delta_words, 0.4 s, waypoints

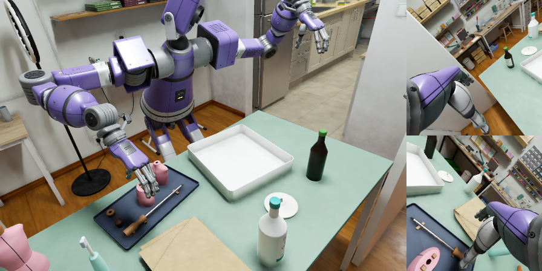R -231 505 542, -5 99 -11, 81 -2 -58, 96, tips 15 -12 123, 21 106 124, 4 106 125, -13 107 122. L 412 304 1066, 0 100 0, -53 0 85, 96, tips 15 12 123, 21 -106 124, 4 -106 125, -13 -107 122. Base. Camera 661, -5 55 84, 100 9 0

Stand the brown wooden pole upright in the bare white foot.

R left 5 down 3 away 4 tipaway 3 cw 3 tipright 1t500500500i500500500r500500500 B500500500
